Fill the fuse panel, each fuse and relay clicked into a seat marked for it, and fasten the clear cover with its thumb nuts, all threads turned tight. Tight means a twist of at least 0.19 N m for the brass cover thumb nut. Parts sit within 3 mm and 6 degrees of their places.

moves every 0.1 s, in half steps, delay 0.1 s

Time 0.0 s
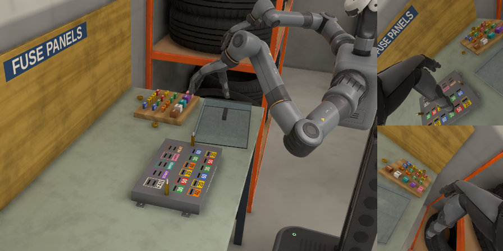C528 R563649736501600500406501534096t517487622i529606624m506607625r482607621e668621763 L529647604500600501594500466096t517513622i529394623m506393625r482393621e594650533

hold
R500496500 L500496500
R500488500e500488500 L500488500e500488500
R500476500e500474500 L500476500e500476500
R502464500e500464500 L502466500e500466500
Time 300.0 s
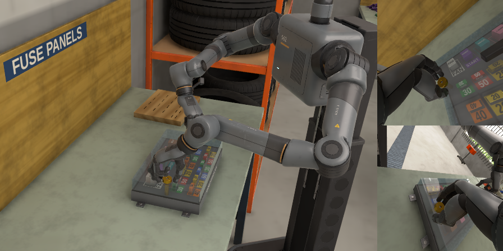C528 R517692613499600501552501415034t517522623i526572624m506572624r487540567e546637707 L496690534501600500599499490033t517478623i526429625m506429625r487459566e604646499

R502498498500396498500t500504500i500496500m500495500 L496502503498398502500t500495500i499506500m500505500
R500500498500398498500t500504500 L498502502498406500500t500499500i500501500m500505500
R500500498500396500500t500504500i500496500m500495500e447484428 L499502504496426501500m500505500
R500500498502402500500t500504500i500496500m500495500e443454437 L499502504496456501500m500505500
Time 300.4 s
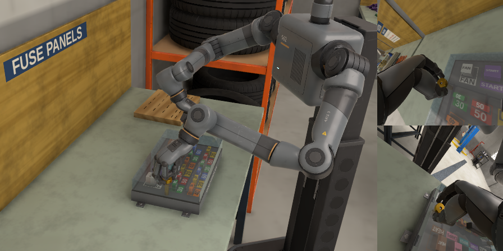C528 R517692613500600500597500476027t517525623i525568624m506568624r487540567e534636692 L495690534500600501580499560025t516476624i525435625m506435625r487459566e598657514

R500500498502424500500t500499500m500501500e451444452 L500502502498500498500t501493499i500505499m500502499
R500500498502454500500i500496500e469454471 L502500502500540498500t501488498i499507499m500504498r500500498
R502500500500500500500t500503499i500499500m500497499 L502500502500572498500t501486497i499507498m500504497r500500497e537474443
R502500500500542500500t500509498i500498499m500494498r500500498 L502502500500592500500t500488497m500505498
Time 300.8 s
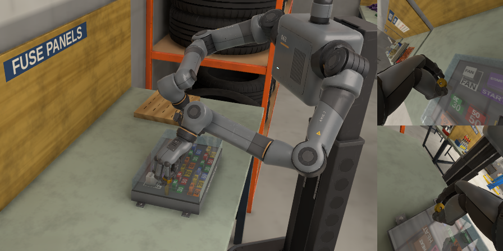C528 R517692613500600500595500532025t517525624i525566625m506568625r487540567e524627681 L495691534500600500577500564023t517475624i525436625m506436625r487459566e597658515

R500502500500576500500t500511498i500497499r500500497 L502500500500598500500t500487497i499507498m500506498r500500497
R500500500498596500500m500496499 L502500498502600500500t501486496m500506498r500500497
R500500500498602500500t501510498m500495499r500500497 L504500497502598500500i499508498m500507497
R500500500498602498500t501511498i500496499m500494499r500500497 L503500495500598500500r500500497
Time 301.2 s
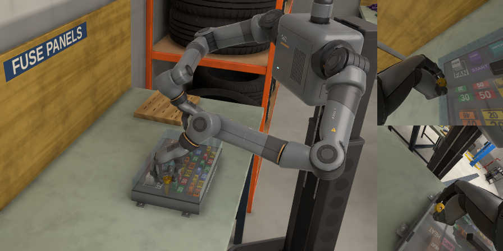C528 R517692613499600500598501482023t517527623i525565624m506566624r487540564e529627691 L495691535500600500600500498022t517474624i525436625m506436625r487459562e604648501

R498500500498602500500t502512497i500495499m500493498 L501500496500598498500
R498502500498602500500m500492497r500500497 L501500494502598498500t500487497r500499497
R498502500498602500500 L501500492502598498500
R496502501500602502500i500494498r500500497 L501500494502598500500
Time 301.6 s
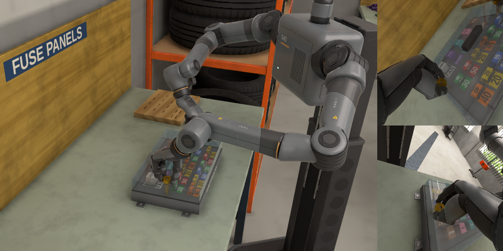C528 R517692613500600500557500418022t517528623i525566625m506567625r487540561e539625707 L496691534500600499572500431022t517473623i525435625m506436624r487459559e598636495

R498502500500600502500t500511497r500501497e564516544 L501500494502598500500t500488497i499510497r500499499
R498502500498598500500 L499500494500596498500
R496500501498598500500e576568516 L499498494498594498500
R496500501500598502500r500501499 L499498494500592498500t501491498i499507498m500507498
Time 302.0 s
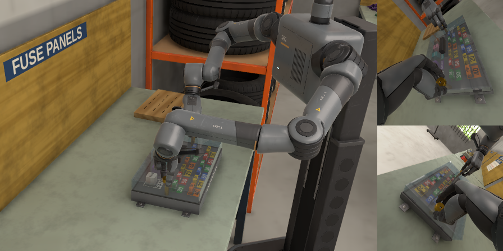C528 R517692612501600500486500401022t518528623i525566624m506566625r487541557e552628717 L496691534499600500508500400022t516473623i525435625m506435625r487458557e582632501

R496500503500600502500 L499498494500576498500t500497499i500502499m500502499
R496500503500602502500 L499498494498556498500t500501500i500499500m500499500
R496500503502604502500 L499498496498532500500t500501500i500499500m500499500
R496500503502604502500 Lt500502500i500499500m500499500
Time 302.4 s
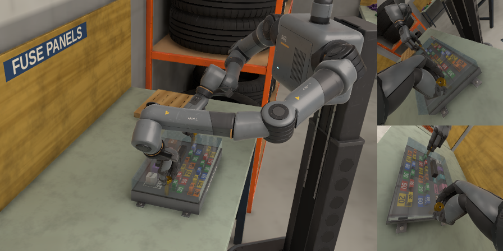C528 R517692612501600499422500438022t518528623i525566624m506565624r486542556e568649712 L496691533500600501454501411024t516473623i525434625m506433625r487458557e567627513

R496502501502602502500e522580401 Lt500503500i500498500m500499500
R498502500500602502500m500496498r500501500 Lt500506500i501494500m500496499r500501502
R498502502500602500500 Lt501504500m500496499r500501505
R496500503502598500500t501509498i500495499m500497499 Lt501502500i500497499r500502506
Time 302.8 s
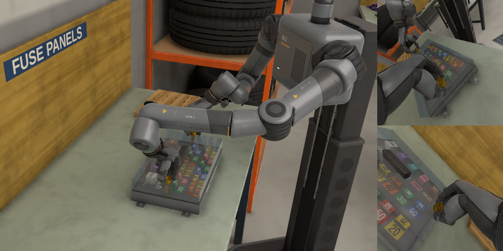C528 R517692612500600499401500512022t517527623i525566624m506564624r486542556e575667691 L496691533499600500449500414030t516476623i526431625m506430625r487458557e566627514

R496500501502580502500t500503500i500498500m500499500r500499500e542536375 Lr500501506
R498500502502558502500t501500500i500501500m500501500r500499500e569526379 Lm500501500r500501505
R501502504502532500500t501500500i500503500m500502500e548510425 Lm500501500
Rt501500500i500503500m500503500
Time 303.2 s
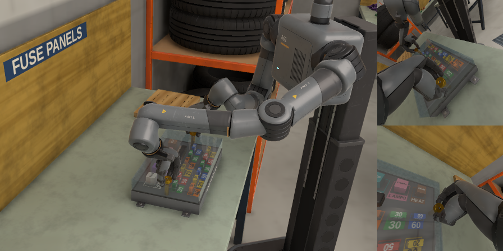C528 R517692612500600499426500567024t516524624i525565624m506564624r486542556e585675664 L496691533500600500449500414035t517479623i526428624m506427625r487460565e566627514

Rt500499499i500503500m500503500
Rt500497499i500503500m500503500 L498500502
R498502500i500502500
hold
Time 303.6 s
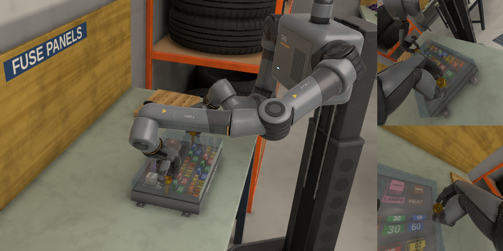C528 R517692613500600500429500570030t517522623i526569624m506567624r486542556e587675661 L496691533500600500449500414035t517479623i526428624m506428624r487460566e566627514

R500500498500488500500t500499500m500501500 L500500500500490500500
R500500498500466500500 L500498500500470500500
R500498500500442500500 L502498500500444500500
R502498502500418500500 L502500502500422500500
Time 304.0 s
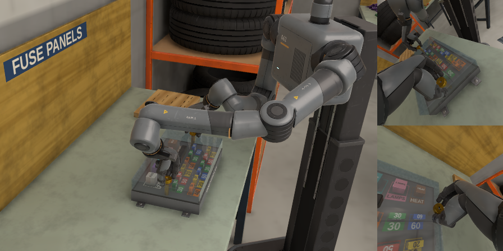C528 R517692612500600500424500565032t517521623i526570624m506569624r486542556e587675665 L495691533500600500455500411035t517479623i526428624m506428624r487460566e568628512

R502498502500402500500e495476616 L502498502500408500500
R502496500500396500500t500501500m500502500r500499502 L502498502500404502500e587516441
R502496500500396500500i500501500r500499505 L500498502500402502500
R500496500498398500500t500501501m500502501r500498507 L500498502500402502500
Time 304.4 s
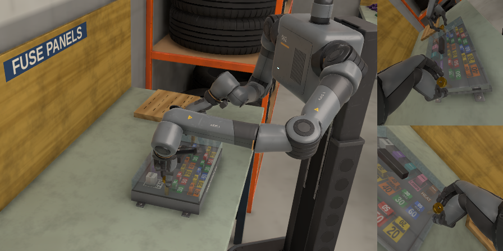C528 R517692612500600501400500496032t517521623i526570624m506569624r487542557e585670688 L496690533500600499523499403035t517479623i526428624m506428624r487460566e585633500

R500498500498396500500r500499506 L500500502500402502500
R500498500498396500500i500501501m500501501r500499505 L498500502500404502500
R500498500498398498500 L498500502498404502500
R498498500500398498500i500501500r500500502 L499502504498404502500
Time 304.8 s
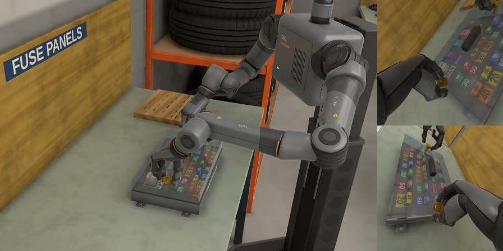C528 R517692612500600501432500427033t517522624i526571624m506572625r487540564e576656708 L496690534501600500582499443035t517479623i526428624m506428624r487460566e600635494

R496498501500398500500 L497504505498402502500t500496500i500504500m500505500
R496498501498398498500e413438501 L496504501498402502500
R498498500500398498500r500500501 L498502500498402502500t500496500m500505500
R498496498500398498500 L498502500498402502500t500501500i500504500m500505500
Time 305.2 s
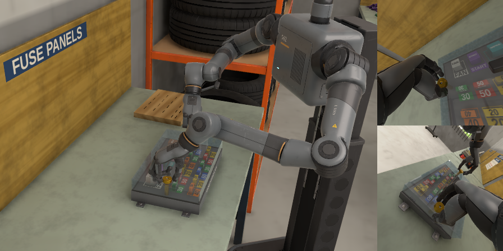C528 R517692613499600501493501400034t517522624i526572625m506572625r487540566e557639714 L495690534501600500600499504031t517477623i526429624m506430625r487460566e603647501

R498496498500396498500 L498502500498414500500i500504500m500505500
R500498498500396498500 L498502500498434500500m500505500
R500500498500396498500t500506500i500496500m500494500 L500502500498470498500i500504500m500500499
R500500498502398500500 L502502500498516498500i500504500m500499499
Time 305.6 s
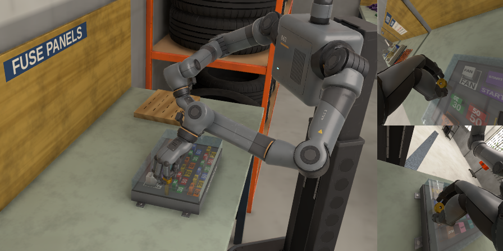C528 R517692613499600500572500431034t517522624i526572624m506572625r487540567e542637703 L495690534499600501573500569026t516478623i525435624m506435625r487460566e596656513

R502500498502396500500i500496500m500494500 L504502499498558498500i500504500
R502500498502396500500t500505500i500496500m500500499e447476428 L504500499500588498500t501496500i500500499m500502500
R500500500502410500500t500500499i500496500e446450442 L504500499502604498500t501491499i500502499m500505499r500500498
R500502500502430500500i500496500e454442457 L504500499502610500500t501487497i500505498m500507498r500500497
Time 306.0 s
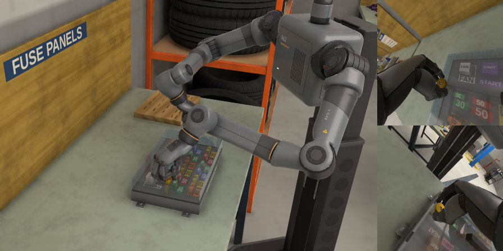C528 R517692612500600499600500502025t517526624i525568624m506567625r487540567e530634687 L495691534500600500592500539026t517477623i525436625m506435624r487460566e600652506

Rt499502499i500501500m500499500e474460478 L502498498502606500500t501488497i499507498
R502502500500508500500t499508499i500499500m500497500r500500499 L502500498502600500500t500488497i499509498m500507498r500500497
R500500502500542500500t500512498i500497499m500495499r500500497 L501500496502596500500r500500497
R502502502500568500500t501512498i500495499 L501498496500596500500t500489498
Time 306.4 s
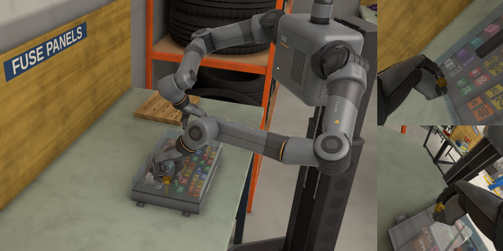C528 R517692612500600500596500528024t517526623i525567625m506567624r487540567e524626682 L496691534500600500592499462022t517474623i525435624m506436624r487460563e602638495

R502502500500584500500t502513497m500495498r500500497 L501500496500596498500r500500497
R502502500498594498500t503514497i500495499m500494498r500500497 L503500495502602498500
R502502500498600498500r500500497 L503498495502608498500t497490497r500499497
R502502498500604500500r500500497 L506500497502612498500
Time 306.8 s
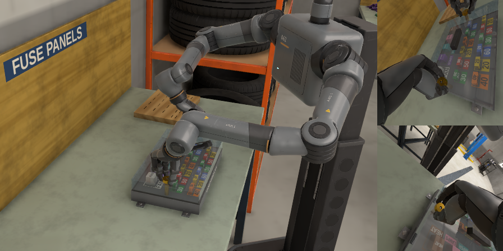C528 R517692613500600500595500470022t516528623i525566624m506567624r487540563e530627694 L495691534499600499543499410022t518473623i525433625m506437624r487460560e590631496

R500502498498604500500t502512497r500500497 L506498497502608498500t498493498i499509497m500504498
R500502498498606500500 L507498495499590496500t500497499i500503499m500501499r500500501
R498502500498606502500r500501497 L507498493499568496500t501500500i500499500m500499500r500501501
R498502500498602502500 L507498493500538498500t501501500i500498500m500499500
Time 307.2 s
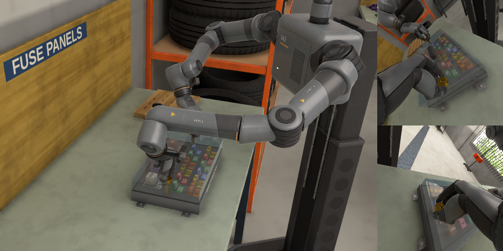C528 R517692613501600501547500412021t517529624i525566625m506567625r487540559e541624709 L495691534499600500469500405022t517473623i525433625m506437624r487459558e571628509

R498502498498596500500e559520537 Lt501502500i500497500m500500499
R498502498498596500500m500493497r500501499 L501500496498504498500t501502500i500497500m500500499
R498502498500598502500 Lt500505500i501494500m500497499r500500501
R496502499500600502500 L498500498t499503501i500497500m500495500r500500504
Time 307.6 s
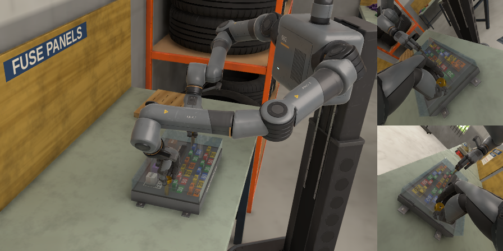C528 R517692612501600500475500403021t517529624i525566625m506567624r487541557e553628718 L496691533500600500454500411028t518475623i526430625m506432625r487460559e567627512

R496502501500604502500 Lm500495499r500500505
R494500503500606502500 Lr500500505
R494500503500606502500 Li500501500m500499500r500500504
R494502503500606502500 L498502502m500501501r500500503
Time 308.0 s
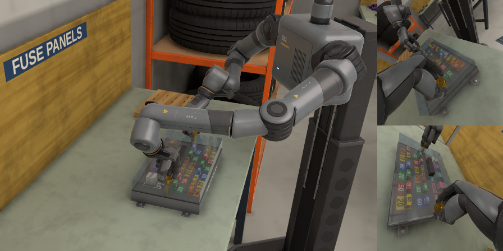C528 R517692612501600500415501447022t517528624i525566625m506566624r487542557e566649711 L496690533500600500453500411035t517478624i526427625m506427624r487460563e567627513

R495502505502606502500
R495502505502604502500 Lm500501500
R495502505502604502500m500496499r500501500 L498500500
R496500503500590502500t500506498i500497499m500498499e545546371
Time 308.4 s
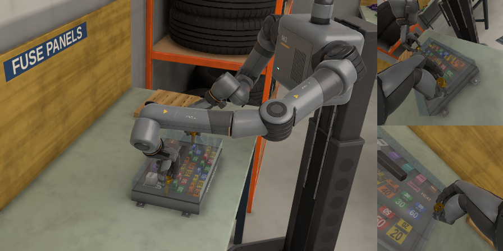C528 R517692612501600499403501523022t518527624i525566625m506565624r487542557e573668688 L496691533500600500453500412035t517478624i526427625m506428625r487460566e567627513

R497500505500568502500t500501500i500501500m500501500r500499500e581536367
R499502506502542500500t501500500i500502500m500501500r500499500e572518397
R501502504502520500500t501500500i500503500m500503500
Rt501500500i500503500m500503500 L500500500
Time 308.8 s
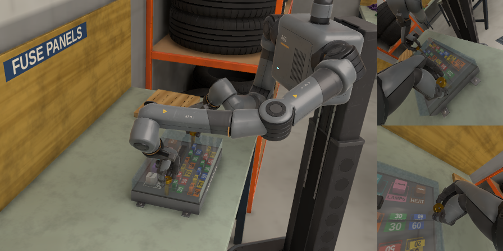C528 R517692612500600499427501568025t517524624i525567625m506566623r487542557e586675662 L496691533500600500453500412035t517478624i526427625m506428625r487460566e566627513

Rt501498500i500504500m500504500
Rt500497499i500504500m500504500r500499504
Rt500497499m500503501r500499505
R500502498502486500500r500498506 L502500498500488500500
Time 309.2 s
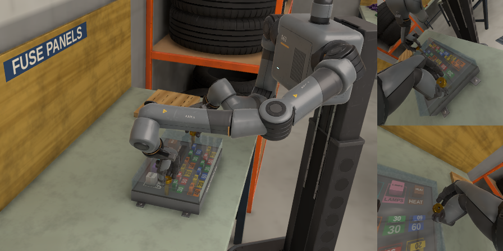C528 R517692613500600499429500570032t517522624i526571625m506570624r487541557e587675661 L496691533500600500453500412035t517478624i526427625m506428625r487460566e566627513

R500500498502464500500m500501501r500500506 L502500500500470500500
R500498500500440500500 L500498502500446500500
R502496502500414500500 L500498502500420502500e570516437
R502496502500400500500t499501500r500500502 L502498502500408502500
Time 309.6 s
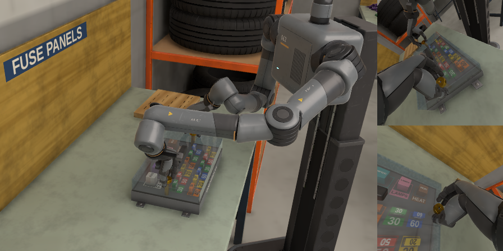C528 R516692612500600500413500550035t517520623i526572625m506572625r487540565e587675669 L496691533500600500475500403035t517478624i526427625m506428625r487460566e572629508

R502496500498394500500e489460624 L502496502500404502500
R502496500498392500500 L500498502500402502500
R500496500498392500500 L498500502500400502500
R500498500498394500500 L499500504500402502500e565516479
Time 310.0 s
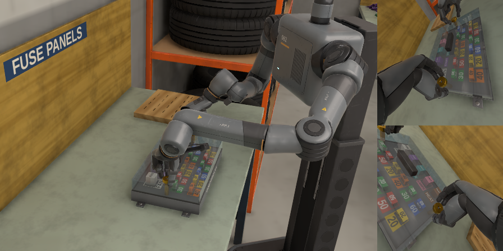C528 R517692612500600501404500473034t516521623i526572625m506572625r487540567e584667694 L496690533500600499545499411034t517478624i526427625m506428625r487460566e590631495

R500498500500398500500 L499500504500406502500e557542500
R498498500500398500500 L498500502500406502500
R498498500498396498500 L498502502498404502500
R496498501498396498500e410422519 L498502502498404502500t500494500i499507500m500505500
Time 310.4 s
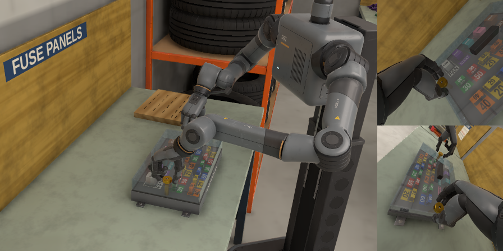C528 R517692612499600501452501412034t516521623i526572625m506572625r487540567e570650712 L496690534501600500593499463034t517478624i526427625m506428625r487460566e602638494

R496498501500396498500 L496502503498402502500
R498496500500394498500e421472467 L496502501498402502500t500494499i499507499m500505500
R498496500500394498500 L498502500498400500500t500499499i499507499m500505500
R500500498500394498500t500504500i500496500m500495500 L498502500498410500500i500502499m500505500
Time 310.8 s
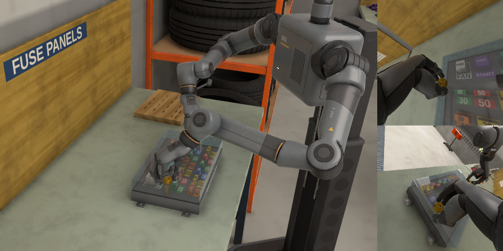C528 R517692613499600501529501404034t516521623i526572625m506572625r487540567e552637711 L495690534500600501594500535026t517475624i525434625m506432625r487460566e601651505

R500500498500394498500 L498502500496432501500i500501500m500505500
R500500498502392498500i500496500m500495500 L500502500496466499500t501495499i500502499m500501499
R500500498502392500500t500503501i500495500m500500499 L502500500498510498500t501489498i500504499m500502498r500499498
R500498498502404500500 L502500500500552500500t501488498m500503498r500500497
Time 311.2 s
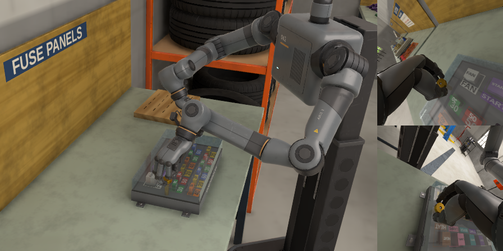C528 R517692613500600499589500455027t516525623i525568625m506568625r487540567e537637696 L495691534500600500565500576024t516476624i525435625m506435625r487460566e594656516

R500500500502424500500t500503500i500495500m500501500e461482450 L502500500500586500500
R500500500502462500500t500502499i500499499m500499500e472474476 L502500498500604498500t500488498i500505499m500504499r500500497
R500500498500510500500t501507498i500498499m500496499r500500498 L502502498500610498500t498488497i500506498m500505498r500500497
R500500498500550500500t501512497i500496498m500494498r500500497 L503500493502608500500t496488497m500506498
